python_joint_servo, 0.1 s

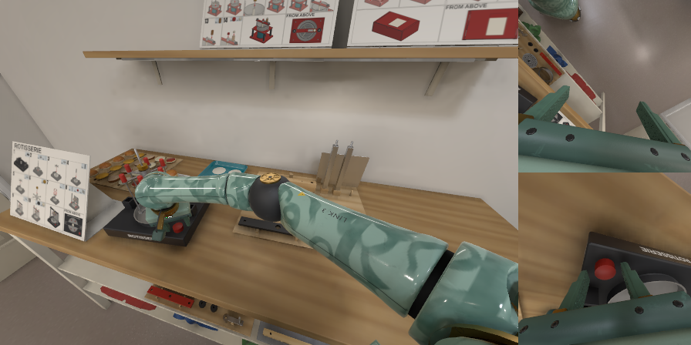R joints 86 -9 -94 47 96 -88 88, 597 50 970, 29 -2 -96, 6 100 0, 52. L joints 124 63 -95 50 149 -151 49, 450 601 1245, 0 0 -100, -1 100 0, 110. Torso joints 381. Base. Head -25 34. Camera 132 -36 1438, 76 -35 -55, -42 -91 0
right.servo_j([1.501, -0.149, -1.638, 0.814, 1.670, -1.528, 1.533])
right.gripper.move(0.052)
left.servo_j([2.156, 1.098, -1.659, 0.872, 2.595, -2.631, 0.847])
left.gripper.move(0.110)
torso.move(0.381)
base.move(0.000, 0.000, 0.000)
head.move(-0.431, 0.585)

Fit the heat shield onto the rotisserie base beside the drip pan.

right.servo_j([1.539, -0.096, -1.623, 0.928, 1.707, -1.589, 1.600])
head.move(-0.432, 0.586)
